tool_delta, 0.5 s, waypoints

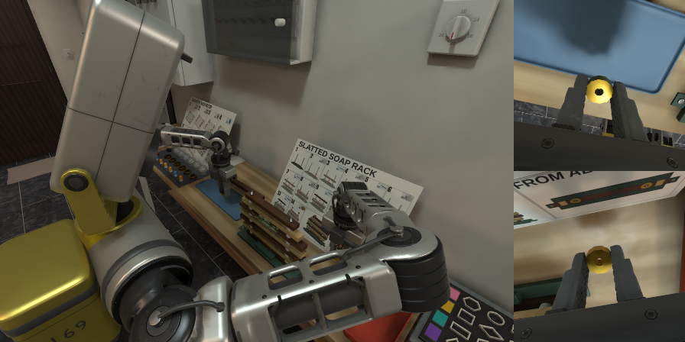R 221 571 481, 0 100 0, 68 0 -73, 24. L -132 568 781, 0 100 0, 69 -1 -73, 25. Base. Camera 1425, -1 52 85, 100 1 0

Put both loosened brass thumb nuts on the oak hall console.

R504505558499501504520 L500498557500500503519 B500500500
